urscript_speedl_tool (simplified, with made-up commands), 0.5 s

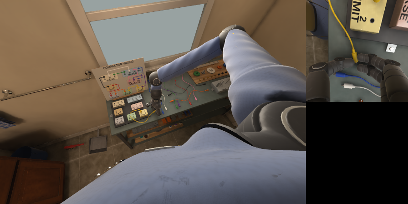R 21 866 444, 0 100 -1, -42 1 91, 6, tips 0 -18 159, 15 9 161, -15 11 160. Base. Head -19 58. Camera 1733, 0 85 52, 100 0 0

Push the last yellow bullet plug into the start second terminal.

speedl(in_tool([-0.019, -0.005, 0.002, 0.00, 0.00, -0.04]), a=5)
rq_move(255)
set_thumb([0.000, 0.010, -0.004])
set_index([0.000, -0.007, -0.004])
set_middle([0.000, -0.005, 0.000])
set_base([0.000, 0.000, 0.000])
set_head([0.00, 0.00])
